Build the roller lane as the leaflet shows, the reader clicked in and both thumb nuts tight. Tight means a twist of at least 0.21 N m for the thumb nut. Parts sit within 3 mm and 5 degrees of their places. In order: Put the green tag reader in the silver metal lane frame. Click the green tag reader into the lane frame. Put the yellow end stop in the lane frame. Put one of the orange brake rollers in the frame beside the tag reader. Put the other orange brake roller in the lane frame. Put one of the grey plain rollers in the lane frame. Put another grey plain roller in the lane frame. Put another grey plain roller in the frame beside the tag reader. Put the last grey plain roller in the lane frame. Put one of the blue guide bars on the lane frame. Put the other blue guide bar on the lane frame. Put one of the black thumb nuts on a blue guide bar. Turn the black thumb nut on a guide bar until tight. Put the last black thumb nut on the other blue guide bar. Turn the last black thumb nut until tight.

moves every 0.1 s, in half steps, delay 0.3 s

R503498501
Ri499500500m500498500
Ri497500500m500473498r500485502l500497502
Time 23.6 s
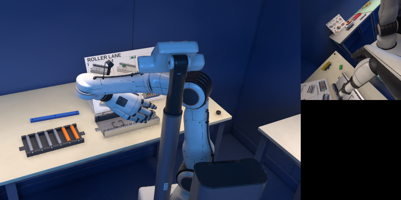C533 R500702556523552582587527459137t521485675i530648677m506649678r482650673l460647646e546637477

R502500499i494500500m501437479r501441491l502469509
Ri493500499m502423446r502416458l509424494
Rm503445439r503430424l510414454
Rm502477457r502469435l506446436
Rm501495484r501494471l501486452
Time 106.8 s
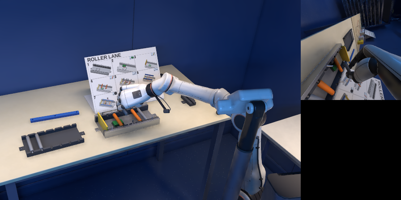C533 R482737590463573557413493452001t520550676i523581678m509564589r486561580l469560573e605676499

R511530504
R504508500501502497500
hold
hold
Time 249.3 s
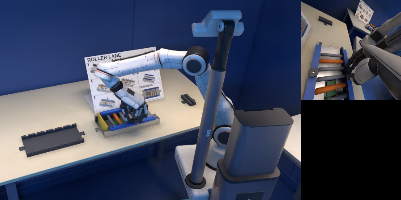C533 R496746581500600500600500493020t513545676i535584677m507587678r485561580l469559572e557649553

Rt506495501i498508501m501505500r500497509l501498508
Ri498502501r500499507l501499506
Rr500500506l500500504
Rt501501500m501500500l500500502
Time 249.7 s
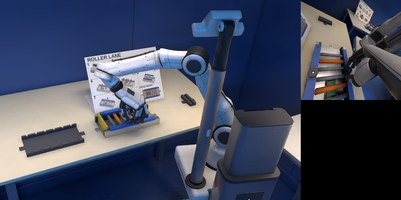C533 R496746581499600500600501493036t518538676i535595677m508594678r486558584l469557577e557649553

Rr500500503l501500502
Rr500500503
Rl501499502
Rt501497500i500503500m500503500
hold
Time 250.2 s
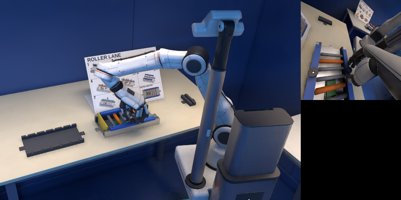C533 R496746581499600500600501493036t521538677i534595678m509595678r486557592l469556582e557649553

hold
Rt500499500
R502482499
R504452498
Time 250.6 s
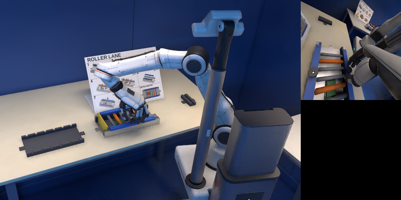C533 R496746581499600500600501493041t521535677i534598678m509598678r486557594l470555584e557649553

R509428490502496504500
R518422472505488506500
R530426454509480511500
R537434442511474515500
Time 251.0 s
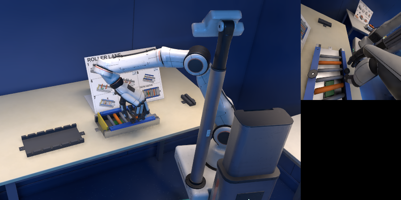C533 R496739580499600500600501493042t521535677i534598678m509598678r486557594l470555584e559648553

R541438436511470515500
R540438434511468515500
R538444439511472515500
R536450444508476514500
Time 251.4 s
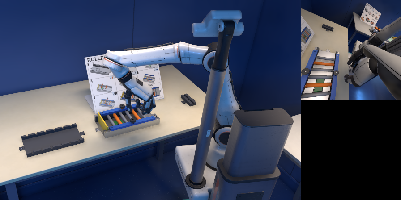C533 R501726572490599505599510507042t521535677i534598678m509598678r486557594l470555584e575640546

R525466463506482508500
R511484484
R503498497
hold
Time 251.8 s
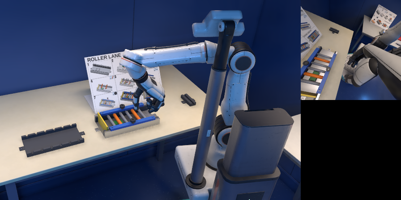C533 R509712557474596510592521532042t521535677i534598678m509598678r486557594l470555584e597636541

hold
hold
hold
hold
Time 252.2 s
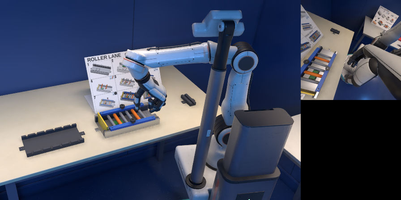C533 R509711556474596510592521534042t521535677i534598678m509598678r486557594l470555584e599636542

hold
hold
hold
hold
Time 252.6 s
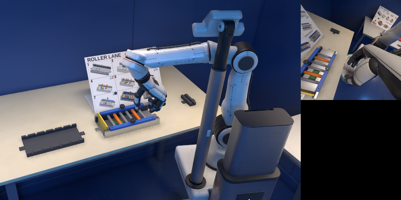C533 R509711556475596510592521534042t521535677i534598678m509598678r486557594l470555584e599636542

hold
hold
hold
hold
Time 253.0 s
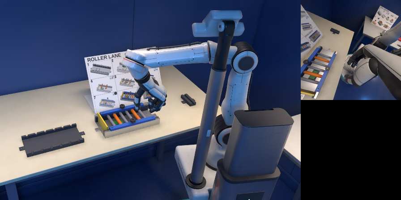C533 R509711556475596510592521534042t521535677i534598678m509598678r486557594l470555584e599636542

done
